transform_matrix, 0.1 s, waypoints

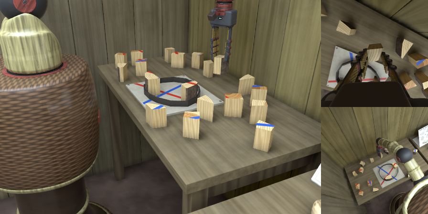R 701 222 140, 1 0 -100, 64 -77 1, 38. Base. Camera 258 -904 497, 15 88 -44, 98 -17 -1
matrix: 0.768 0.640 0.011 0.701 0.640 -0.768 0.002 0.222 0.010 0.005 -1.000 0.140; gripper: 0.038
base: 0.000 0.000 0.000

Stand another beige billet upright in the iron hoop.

matrix: 0.867 0.498 0.004 0.647 0.498 -0.867 -0.003 0.184 0.002 0.005 -1.000 0.179; gripper: 0.035
base: 0.001 0.000 0.000
